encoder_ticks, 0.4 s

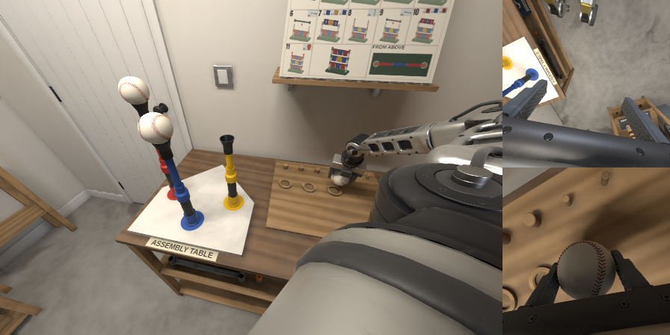R joints 77 104 -115 83 -100 42 58, 223 -690 92, 11 -29 -95, -94 -35 0, 72. L joints 160 40 -112 100 -35 107 -122, 292 177 570, 0 0 -100, 0 100 0, 110. Torso joints 483. Base. Head -43 40. Camera 102 -58 586, 56 -52 -64, -68 -73 0
2929,3229,736,2994,909,2526,2706,72,3865,2508,772,3191,1648,3267,662,110,483,0,0,2048,1558,2504

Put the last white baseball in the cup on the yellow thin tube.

2954,3294,828,3180,813,2646,2736,62,3865,2507,772,3189,1648,3268,662,110,483,0,0,2048,1559,2504
